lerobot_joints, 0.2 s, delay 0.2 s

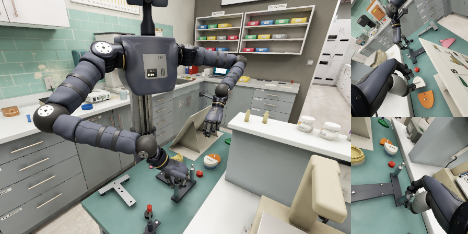R joints 47 44 -76 97 70 -42 -21, 474 -110 79, -1 0 -100, 38 92 -1, 14, tips 15 32 124, 24 61 125, 6 61 125, -10 42 56, -22 41 51. L joints 73 68 -106 131 58 -34 8, 358 160 171, 0 0 -100, -44 90 0, 16, tips 15 -31 124, 24 -62 126, 7 -62 126, -10 -40 66, -21 -39 59. Torso joints 904. Base. Camera 867 -377 566, -77 51 -39, 55 84 1
{"right_j1.pos": 46.7, "right_j2.pos": 44.1, "right_j3.pos": -76.2, "right_j4.pos": 97.3, "right_j5.pos": 70.3, "right_j6.pos": -42.0, "right_j7.pos": -21.0, "right_grip.pos": 15, "right_thumb_x.pos": 14.9, "right_thumb_y.pos": 32.1, "right_thumb_z.pos": 123.9, "right_index_x.pos": 23.5, "right_index_y.pos": 61.5, "right_index_z.pos": 125.4, "right_middle_x.pos": 6.4, "right_middle_y.pos": 60.6, "right_middle_z.pos": 124.8, "right_ring_x.pos": -9.8, "right_ring_y.pos": 41.8, "right_ring_z.pos": 56.4, "right_little_x.pos": -21.8, "right_little_y.pos": 41.0, "right_little_z.pos": 51.3, "left_j1.pos": 72.6, "left_j2.pos": 68.0, "left_j3.pos": -106.1, "left_j4.pos": 130.9, "left_j5.pos": 58.1, "left_j6.pos": -34.1, "left_j7.pos": 7.6, "left_grip.pos": 17, "left_thumb_x.pos": 15.1, "left_thumb_y.pos": -31.2, "left_thumb_z.pos": 124.4, "left_index_x.pos": 23.9, "left_index_y.pos": -62.3, "left_index_z.pos": 125.9, "left_middle_x.pos": 6.8, "left_middle_y.pos": -62.0, "left_middle_z.pos": 125.6, "left_ring_x.pos": -9.8, "left_ring_y.pos": -39.9, "left_ring_z.pos": 66.0, "left_little_x.pos": -21.0, "left_little_y.pos": -38.9, "left_little_z.pos": 59.3, "t1.pos": 903.9, "forward.pos": 0.0, "left.pos": 0.0, "turn_left.pos": 0.0}

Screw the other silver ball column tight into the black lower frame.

{"right_j1.pos": 28.8, "right_j2.pos": 39.6, "right_j3.pos": -60.0, "right_j4.pos": 107.9, "right_j5.pos": 23.2, "right_j6.pos": -57.6, "right_j7.pos": 37.0, "right_grip.pos": 0, "right_thumb_x.pos": 16.9, "right_thumb_y.pos": 44.9, "right_thumb_z.pos": 120.0, "right_index_x.pos": 22.2, "right_index_y.pos": 53.7, "right_index_z.pos": 122.9, "right_middle_x.pos": 5.5, "right_middle_y.pos": 56.3, "right_middle_z.pos": 123.0, "right_ring_x.pos": -9.8, "right_ring_y.pos": 43.2, "right_ring_z.pos": 55.8, "right_little_x.pos": -21.6, "right_little_y.pos": 41.7, "right_little_z.pos": 50.7, "left_j1.pos": 72.5, "left_j2.pos": 68.0, "left_j3.pos": -106.1, "left_j4.pos": 130.8, "left_j5.pos": 58.0, "left_j6.pos": -34.1, "left_j7.pos": 7.6, "left_grip.pos": 17, "left_thumb_x.pos": 14.6, "left_thumb_y.pos": -31.7, "left_thumb_z.pos": 124.5, "left_index_x.pos": 23.7, "left_index_y.pos": -62.8, "left_index_z.pos": 125.7, "left_middle_x.pos": 6.8, "left_middle_y.pos": -61.9, "left_middle_z.pos": 125.6, "left_ring_x.pos": -10.1, "left_ring_y.pos": -40.0, "left_ring_z.pos": 66.5, "left_little_x.pos": -20.7, "left_little_y.pos": -39.0, "left_little_z.pos": 59.3, "t1.pos": 904.6, "forward.pos": 0.0, "left.pos": 0.0, "turn_left.pos": 0.0}
